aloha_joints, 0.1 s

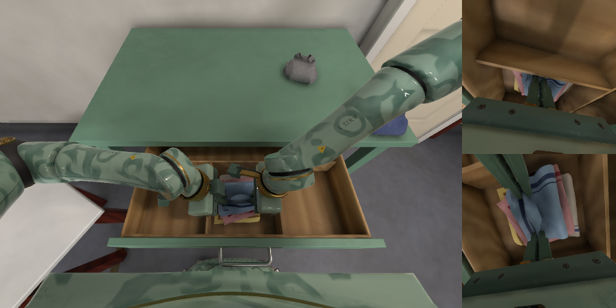R joints 118 17 -134 132 -134 52 22, 349 -64 701, 2 18 -98, 100 -4 2, 4. L joints 75 35 -93 133 74 -82 34, 345 24 707, 3 -40 -92, 100 3 2, 4. Torso joints 173. Base. Head 0 60. Camera 212 0 1187, 50 0 -87, 0 -100 0
[1.306, 0.608, -1.629, 2.316, 1.293, -1.427, 0.588, 0.04, 2.057, 0.289, -2.342, 2.304, -2.340, 0.913, 0.391, 0.03, 0.173, 0.000, 0.000, 0.000, 0.001, 1.047]

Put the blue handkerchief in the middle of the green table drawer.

[1.278, 0.607, -1.641, 2.321, 1.228, -1.435, 0.612, 0.00, 2.033, 0.279, -2.353, 2.305, -2.415, 0.937, 0.422, 0.00, 0.173, 0.000, 0.000, 0.000, 0.001, 1.046]
